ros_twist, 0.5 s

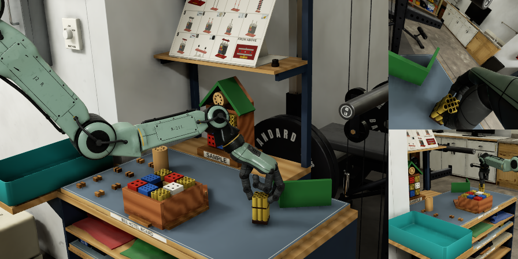R 661 -326 806, 0 0 -100, 41 -91 0, 39, tips 20 26 148, 31 84 149, 8 84 150, -13 49 73. Base. Camera -482 -1098 1473, 71 63 -32, 65 -76 -6

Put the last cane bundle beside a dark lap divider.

twist: {linear: {x: -0.050, y: 0.148, z: 0.100}, angular: {x: 0.08, y: -0.02, z: 0.56}}
gripper: {position: 0.024}
thumb: {thumb_x: 0.000, thumb_y: 0.000, thumb_z: 0.000}
index: {index_x: 0.000, index_y: 0.000, index_z: 0.000}
middle: {middle_x: 0.000, middle_y: 0.000, middle_z: 0.000}
ring: {ring_x: 0.000, ring_y: 0.004, ring_z: -0.009}
cmd_vel: {linear: {x: 0.000, y: 0.000}, angular: {z: 0.000}}
